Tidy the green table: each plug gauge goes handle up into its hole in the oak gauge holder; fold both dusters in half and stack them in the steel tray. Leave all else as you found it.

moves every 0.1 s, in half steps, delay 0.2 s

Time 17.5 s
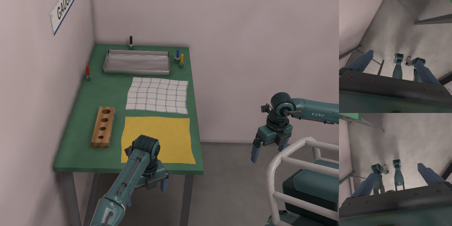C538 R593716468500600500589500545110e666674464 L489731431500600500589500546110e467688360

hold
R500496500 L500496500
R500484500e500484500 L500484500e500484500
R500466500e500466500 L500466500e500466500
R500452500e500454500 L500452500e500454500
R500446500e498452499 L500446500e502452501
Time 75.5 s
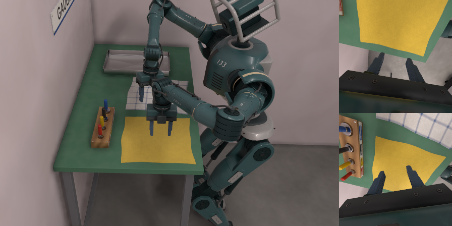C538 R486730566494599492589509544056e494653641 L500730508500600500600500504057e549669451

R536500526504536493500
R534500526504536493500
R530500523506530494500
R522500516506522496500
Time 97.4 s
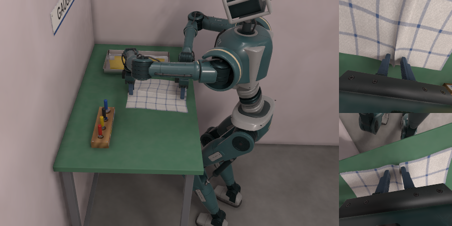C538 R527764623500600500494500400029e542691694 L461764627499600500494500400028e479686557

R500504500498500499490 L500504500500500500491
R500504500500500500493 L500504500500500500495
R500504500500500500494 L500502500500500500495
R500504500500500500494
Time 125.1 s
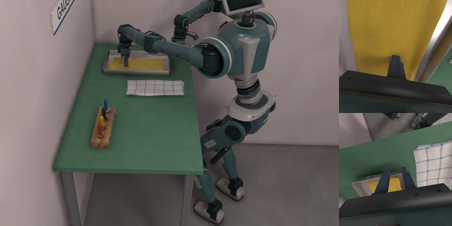C538 R522741680500600500502500400032e573679734 L448762692500600499501499400000e487694630

hold
L501504498
L500504494500498500500
L497504489500494500500
L499504485500492500500
L498504487
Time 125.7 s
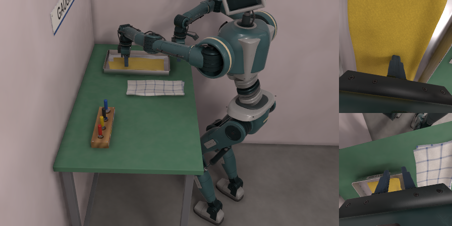C538 R522742680501600500502500400032e573679734 L448762692500600500502500400000e487694629

L499504491499496497500
hold
hold
hold
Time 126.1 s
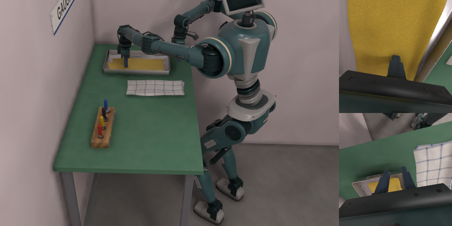C538 R522741680501600500502500400032e573679734 L448762690500600500506500400000e485693626

L501504503500504500500
L504504508500508500500
L506504513500510500500
L506504515500512500500
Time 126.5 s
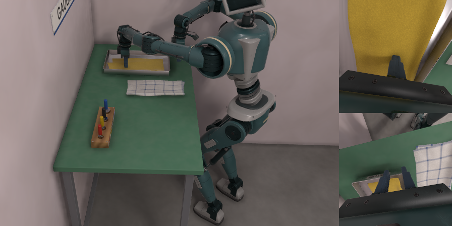C538 R522741680501600500502500400032e573679734 L448762690500600500505500400000e485693627

L506504515500512500500
L506504515500512500500
L508504515500510500500
L506502515500510500500
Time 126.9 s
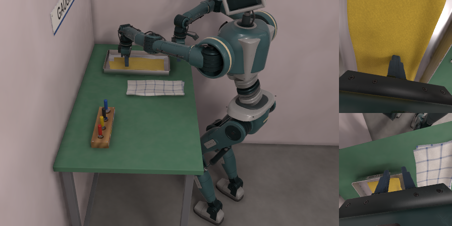C538 R522741680501600500502500400032e573679734 L449762693500600500496500400000e487694630

L503490509
L501472503500502500525
L500446500
R500500500 L500430500500500500540e492456493
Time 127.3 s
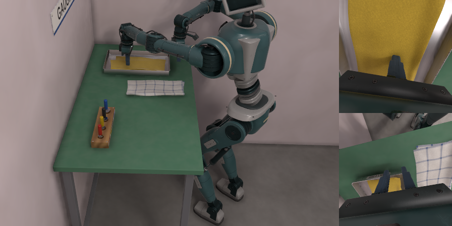C538 R522742680501600500502500400032e573679734 L450761695500600500491500400000e489695633

L500432500500500500539
L500448500
L500474500
L500490500
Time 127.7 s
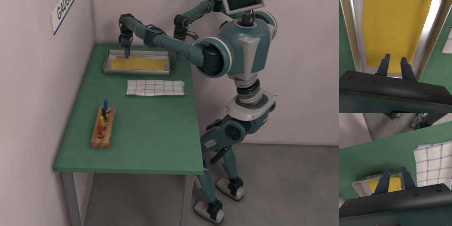C538 R522741680501600500502500400032e573679734 L450748695500600500491500400034e488687631

hold
hold
L499500497
L497500495 B500500499
L493500489 B500500496
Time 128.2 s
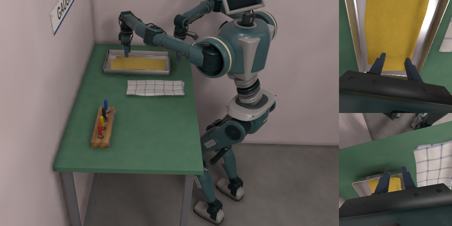C538 R522742680501600500502500400032e573679734 L450745695500600500491500400050e488685631

L490500484500498500500 B500499493
L487500477500496500500 B500498490
L485500470500494500500 B500497487
L482500465500494500500 B500497484
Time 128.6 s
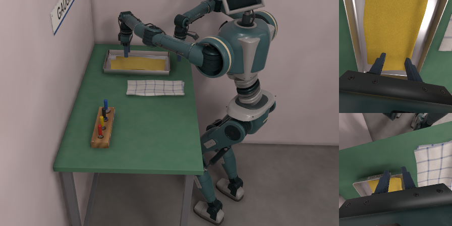C538 R522742681501600500501500400032e575679734 L450746695500600500490500400050e486685630

L480500460500492500500 B500497482
L476500456500492500500e479486462 B500497481
L474500451500492500500e478486459 B499496480
L473500447498492499500 B499496478
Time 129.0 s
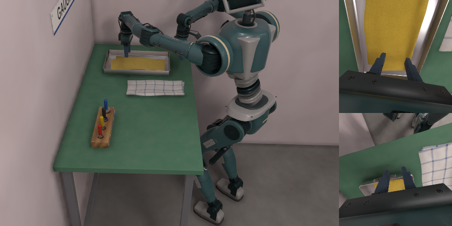C538 R526742685501600500497500400032e580679736 L450746695500600500491500400050e483684628

L473498447500490500500 B500496477
L473500447500490500500 B500496477
L471500446500492500500 B500496477
L473500447500492500500 B500496477
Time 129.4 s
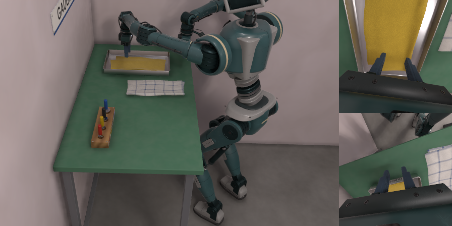C538 R531741691500600500490500400032e589679738 L450745695500600500491500400050e479682627

L473500449500492500500 B500496478
L474500451498492499500 B500496479
L477500455498492499500 B500496480
L480500460500492500500e488494465 B500497482
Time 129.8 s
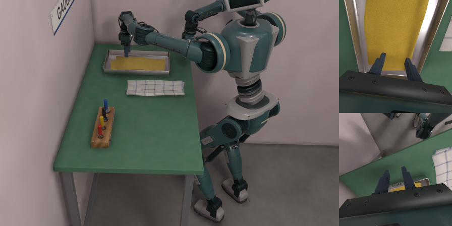C538 R537742696501600500483500401032e598679739 L450746695499600500490500400050e476682625

L482500465500494500500e491490470 B500497484
L485500470500494500500 B500498487
L487500477 B500498490
L489500484500498500500 B500499493
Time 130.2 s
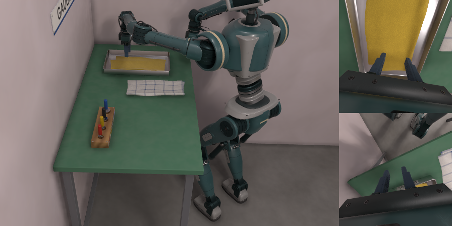C538 R542741701500600500478500402032e605679740 L450745696500600499490499400050e475680626

L495500490 B500499495
L499500496
hold
hold
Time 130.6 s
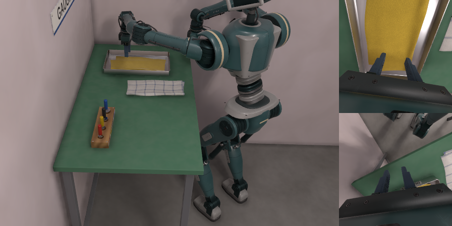C538 R544742702501600500476500403032e608679741 L450746696500600499490499401050e474680626

hold
hold
L489502501499494504500
L478506503499486508500
L467510506499478510500
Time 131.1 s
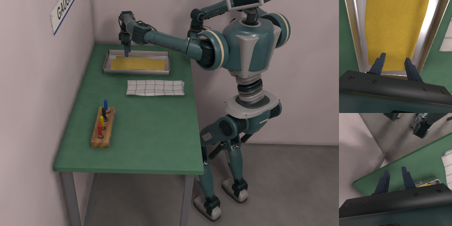C538 R544742702501600500476500403032e609679741 L450745696500600499490499401050e474680626

L460510508498474512500
L455510508499472515500
L453512508499470516497
L453514508497470516500
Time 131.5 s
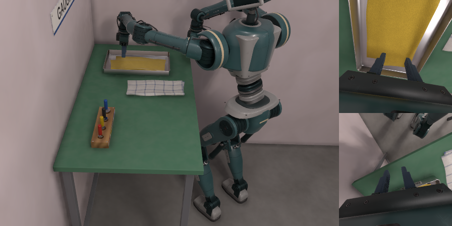C538 R544742702501600500476500403032e609679741 L443747697493600498504498400050e475681629

L453514508497470516500
L458518507499472516500
L460524506499476515500
L473530504499482508500
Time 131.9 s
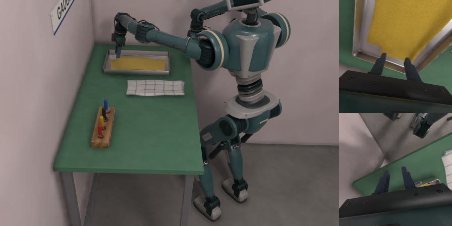C538 R544742702501600500476500403032e609679741 L434750699483598493526498404047e478684637

L485532501499490504500
L493520502
L497506501501500503500
hold
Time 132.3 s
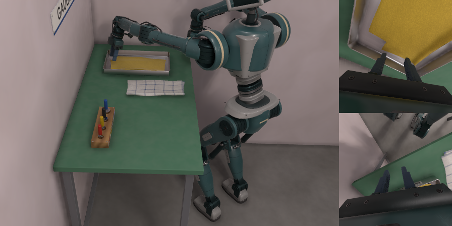C538 R544742702501600500476500403032e609679741 L428756699477597490539499408047e481689643

hold
L501514496496500499500
L504526493492498498500
L504528495
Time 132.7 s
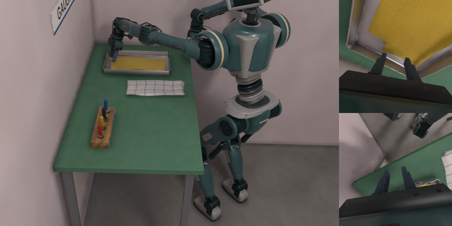C538 R544742702501600500476500403032e609679741 L427756699476597490539500408047e481689643

L503520499
L500516500
L500514500
hold
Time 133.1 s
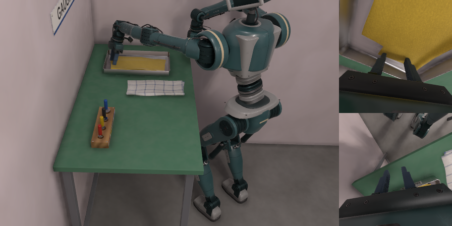C538 R544742702501600500476500403032e609679741 L428761698477596487540497409047e483693645

hold
L501512498499506497504
L499512496499510497509
L500512494498512499500
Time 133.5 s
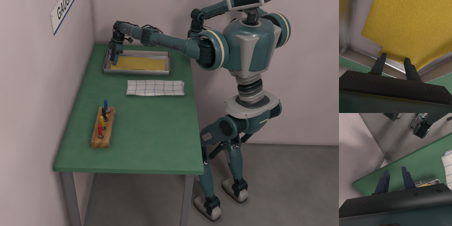C538 R545741702500600500476500403032e609679741 L428762698477596487540498409047e483693645

L501512492498510499514e493492483
L499512489498510499500
L499512491498510499500
hold
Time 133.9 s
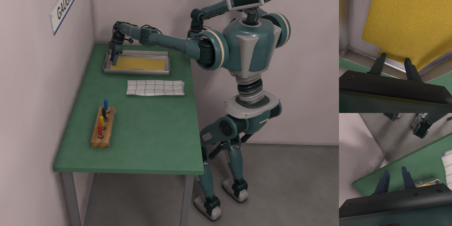C538 R545741702500600500476500403032e609679741 L428762698476596489534498406054e481692643

hold
L500512494499504497504
L501512492499506497509
L499512491498506499500
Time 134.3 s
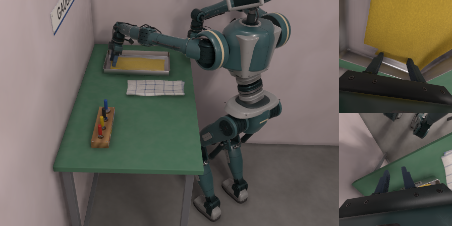C538 R545741702500600500476500403032e609679741 L428762697475596490530498405061e480691641

L499512491498506499505
L499512489498506499500
L499512491498506499505
L499512491498506499500
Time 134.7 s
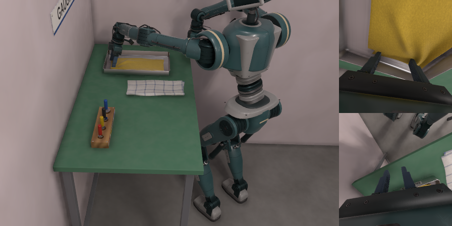C538 R545741702500600500476500403032e609679741 L427762696475597492526498403074e479690639

L500510494498506499500
L500502494
L500488494
L499458496
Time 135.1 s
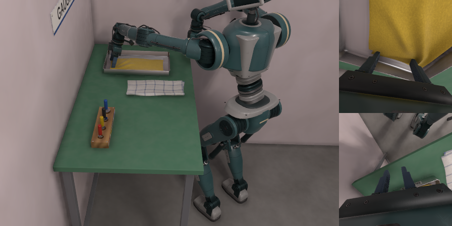C538 R545741702500600500476500403032e609679741 L427762695475597493522498402079e478690636

L498430499
L500422500
L500432500e501464492
L500460500e502474501
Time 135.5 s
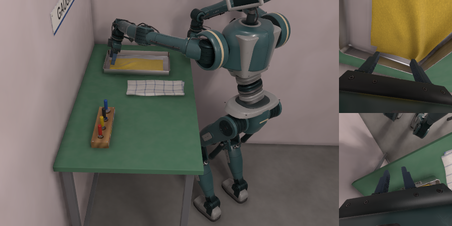C538 R544741702501600500476500403032e609679741 L427754694475597492521498402079e477686634

L500486500
hold
hold
R495502477497500501500 L520500485501506496494
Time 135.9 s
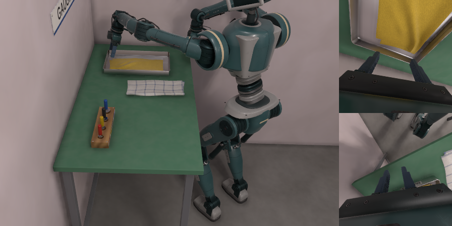C538 R545742702501600500476500403032e609679741 L427744695475597492521498402079e477680634

R486506453496498501500 L542502469504512493485
R480508426496496501500 L562502453506516489500
R474508412493496502500 L576504443506520487487
R472508405493496502500 L586504438507522485500e486492396
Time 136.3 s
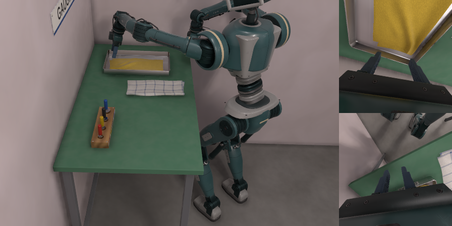C538 R543742698500600498476498403032e606680739 L431745692477597494517498401069e475679627

R473510403491496501503 L588502436508522484490
R474510401491496501500 L589502434508522484500
R472510400492496504500 L587504434508522484491
R474510405492496504500 L583504439507520485500
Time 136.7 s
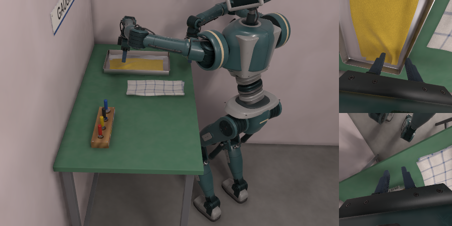C538 R538744678500600494479494402035e594682732 L448745679486599502502503400047e471678605

R477508415493496502500 L577502445505520485496
R481506435493498502500 L560502457504516489500
R487504456 L542502468503510490500
R492502479 L522502484502506494500
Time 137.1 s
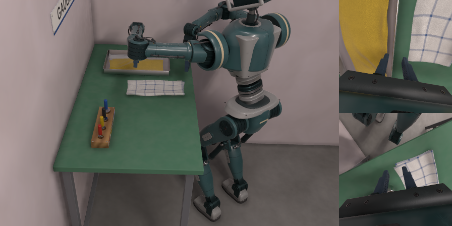C538 R532746658498599488482488402035e582685721 L466746666497600509487509401034e473681587

hold
hold
hold
hold
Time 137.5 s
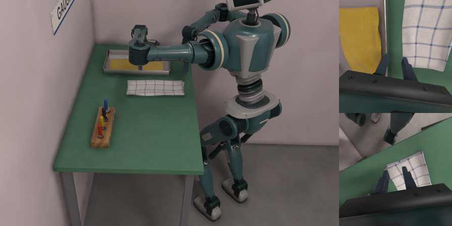C538 R530746652498599487482486402035e579686717 L472746662502599511482511402034e474683582

R500500500500498500500
B500501505
B500503518
B500506536
B499509552
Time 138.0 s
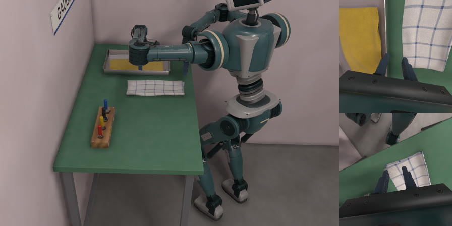C538 R530746652498599486484486402035e579686717 L471746662502599511483511402034e474683581

B499511560
B499511561
B500510555
B500507542
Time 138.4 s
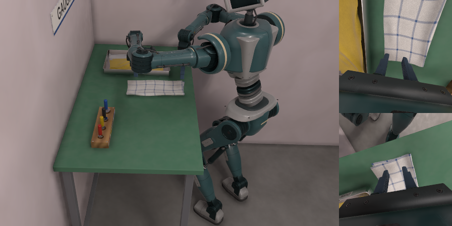C538 R525746639500599486497486401035e564686711 L465746641500599511497511401034e479683562

B500504524
hold
hold
hold
